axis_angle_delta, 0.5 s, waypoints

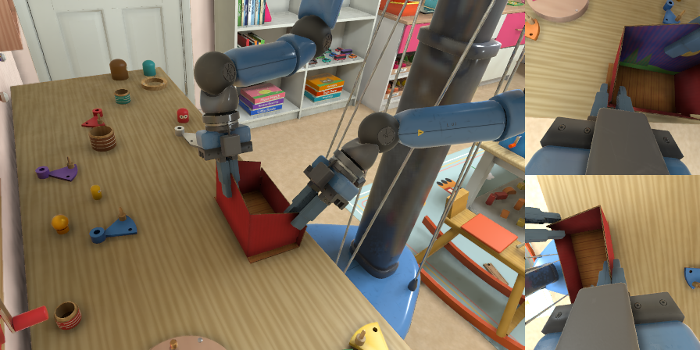R 489 22 103, 3 37 -93, 100 -8 0, 5. L 399 126 77, 69 -5 -72, -8 -100 -1, 20. Camera 736 512 560, -44 -67 -61, -86 50 7

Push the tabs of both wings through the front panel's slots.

right position: 0.0 0.0 -0.3; rotation: -0.37 -0.93 0.03 0.1; gripper: 0.0
left position: -3.4 -1.4 2.0; rotation: 0.07 1.00 0.00 4.6
